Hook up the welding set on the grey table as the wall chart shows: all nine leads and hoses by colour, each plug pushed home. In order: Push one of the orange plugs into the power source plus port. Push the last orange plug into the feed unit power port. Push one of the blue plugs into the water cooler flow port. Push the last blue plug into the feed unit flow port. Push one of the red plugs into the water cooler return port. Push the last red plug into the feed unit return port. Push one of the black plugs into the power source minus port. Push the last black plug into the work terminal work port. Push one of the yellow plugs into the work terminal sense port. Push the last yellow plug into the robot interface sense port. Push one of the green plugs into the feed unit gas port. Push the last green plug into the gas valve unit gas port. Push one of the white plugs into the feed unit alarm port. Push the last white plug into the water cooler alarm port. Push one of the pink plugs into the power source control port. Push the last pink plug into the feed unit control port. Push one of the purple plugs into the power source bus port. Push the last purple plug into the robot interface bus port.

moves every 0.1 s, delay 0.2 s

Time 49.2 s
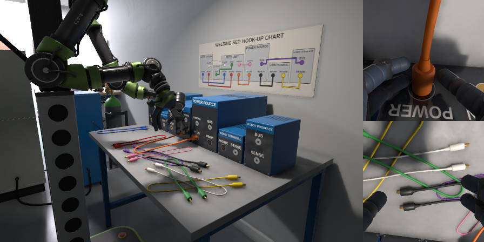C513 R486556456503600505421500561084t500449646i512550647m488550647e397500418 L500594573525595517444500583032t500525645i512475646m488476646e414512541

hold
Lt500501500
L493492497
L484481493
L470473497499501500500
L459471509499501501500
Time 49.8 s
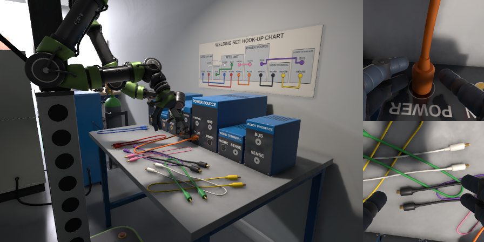C513 R486556456503600505421500561084t500449646i512550647m488550647e397500418 L498591572525595517444500583033t500526645i512475646m488476646e411513541

L452477527499502501500
L451487543499502502500
L453495552498503502500
L454500557498504502500
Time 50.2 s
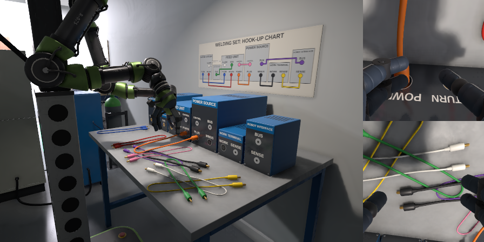C513 R485556456503600505421500561084t500449646i512550647m488550647e397500418 L483583579525596515446501584033t500526645i512475646m488476646e395517541

L455501558498504503500
L455502557499504503500
L456501557499504503500
L456502557499505503500
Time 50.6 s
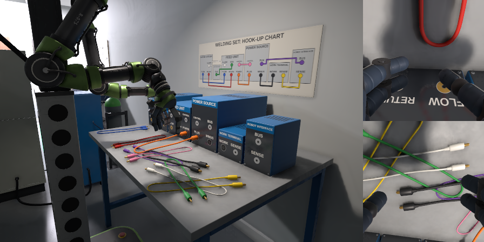C513 R486556456503600505421500561084t500449646i512550647m488550647e397500418 L467583599522597511450502587033t500526645i512475646m488476646e386518541

L456501558499505503500
L456501558498505503500
L456501558498504503500
L456502558499504503500
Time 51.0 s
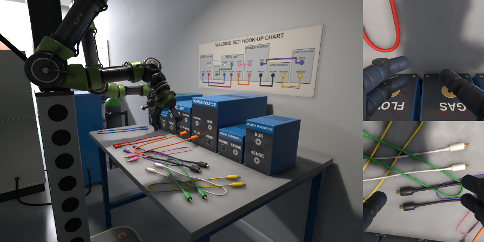C513 R485556456503600505421500561084t500449646i512550647m488550647e397500418 L452584619520598507455503589033t500526645i512475646m488476646e385518542

L456502558499504503500
L456503557499504503500
L459505553499504503500
L462507548500503502500
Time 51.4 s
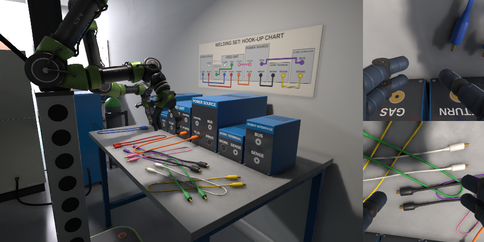C513 R486556456503600505421500561084t500449646i512550647m488550647e397500418 L437585639517599503460504592033t500526645i512475646m488476646e388517549

L468510539500502502500
L475512529
L483510518
L491505509
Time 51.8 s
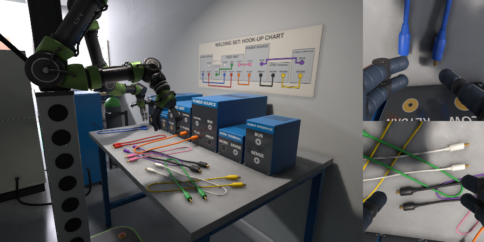C513 R485556456503600505421500561084t500449646i512550647m488550647e397500418 L425589653515599501463504593034t500526645i512475646m488476646e390516559

hold
hold
hold
hold
hold
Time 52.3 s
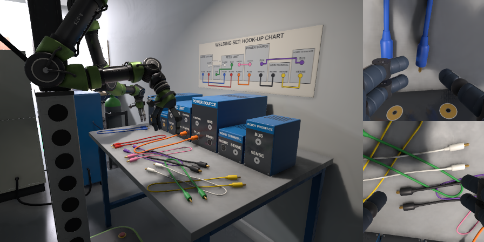C513 R485556456503600505421500561084t500449646i512550647m488550647e397500418 L423590656514599502463504593034t500526645i512475646m488476646e390515561

L500499498500501500500
L501499498
hold
hold
hold
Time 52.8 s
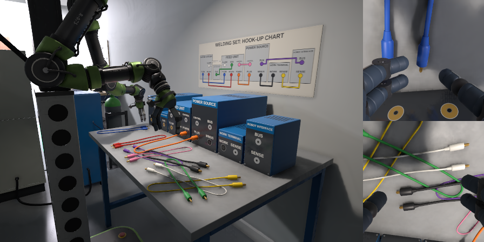C513 R485556456503600505421500561084t500449646i512550647m488550647e397500418 L423590656514599502463504593034t500526645i512475646m488476646e390515560

L500510499501501499500t500496500i500504500m500503500
L500520498501502498500t500494499i500504499m500505499
L500527498501502498500t500498500i500502500m500503500
L500528498501502499500t500494498i500504499m500505499
L500525498t500487495i500511497m500510497
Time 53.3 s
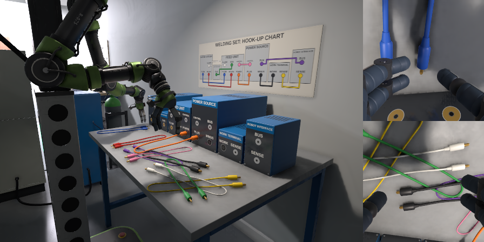C513 R485556456503600505421500561084t500449646i512550647m488550647e397500418 L423594655515599502465504594027t500522645i512478646m488479646e390515561

L500520498t500498500i500501500m500501500
L500512499t500505502i500497501m500496501
Li500495502m500494502
hold
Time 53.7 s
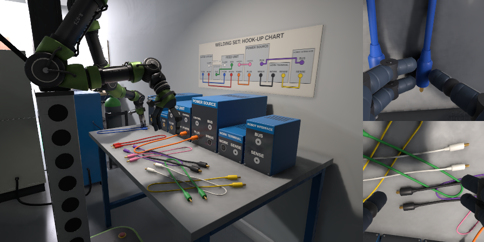C513 R485556456503600505421500561084t500449646i512550647m488550647e397500418 L423603655516599502466503594015t500516643i512483645m488484645e391514563

hold
Lt500497501i500502501m500503501
Li500503501m500505500
Lt500496500i500504500m500505500
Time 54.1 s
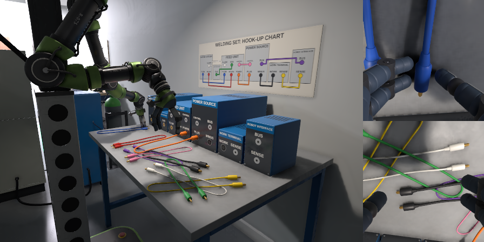C513 R485556456503600505421500561084t500449646i512550647m488550647e397500418 L423604655516599502466503594024t500521645i512480646m488480647e391514563

Lt500495500i500505500m500506500
Lt500495500i500505500m500505500
Lt500495500i500505500m500502500
Lt500498499i500501500m500502499
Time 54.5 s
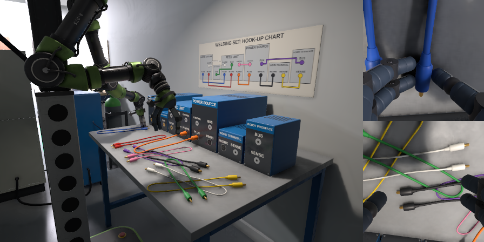C513 R485556456503600505421500561084t500449646i512550647m488550647e397500418 L423603655516599502466503594015t500516646i512484647m488485647e391514563

Lt500489495i500508497m500510496
Lt500480489i500516493m500518492
Lt500474485i500521490m500523489
Lt500475487m500522490
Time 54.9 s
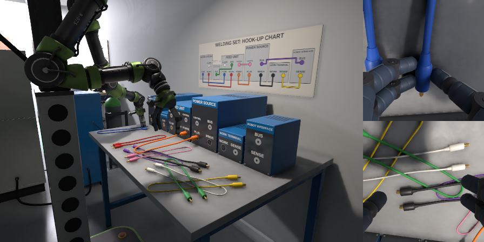C513 R485556456503600505421500561084t500449646i512550647m488550647e397500418 L423603655516599502466503594012t500514645i512485646m488486647e391514563

Lt500477488
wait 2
L500486502500498500500
L499471504501495500500
L496456508502488501500
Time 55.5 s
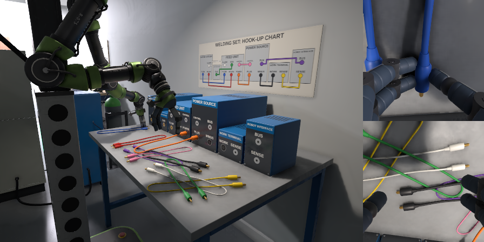C513 R486556456503600505421500561084t500449646i512550647m488550647e397500418 L423603655516599502466503594011t500513644i512485646m488486647e391514563

L493453511502482502500
L494471516501481502500
L499495521501484502500
L507511521501490501500t500479490i500519492m500521491
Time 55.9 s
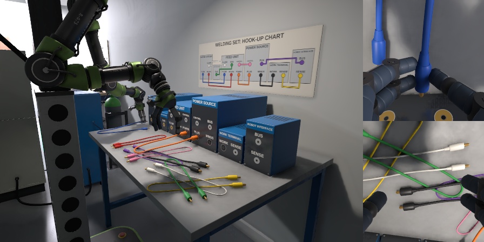C513 R485556456503600505421500561084t500449646i512550647m488550647e397500418 L422590658514599506452501588011t500513644i512485646m488486647e391515562

L512514517500495501500t500485494i500515494m500517493
L510509510t500482492i500517493m500519492
Lt500479490i500519492m500520491
Lt500477489i500520491m500521490
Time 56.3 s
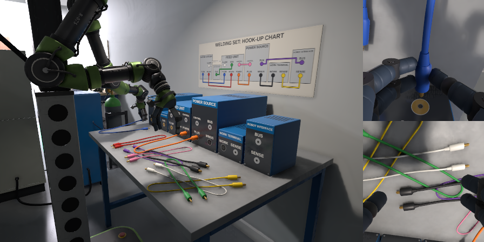C513 R486556456503600505421500561084t500449646i512550647m488550647e397500418 L424593665512599508442500582011t500514644i512485646m488486647e395511571

Lt500478489
L500499499
hold
hold
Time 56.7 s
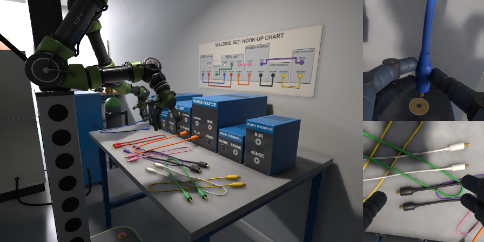C513 R485556456503600505421500561084t500449646i512550647m488550647e397500418 L425593666512599508442500582011t500514644i512485646m488486646e395511572

L503499501500501500500
L507499504500502500500
L509498506500503501500
L510498507
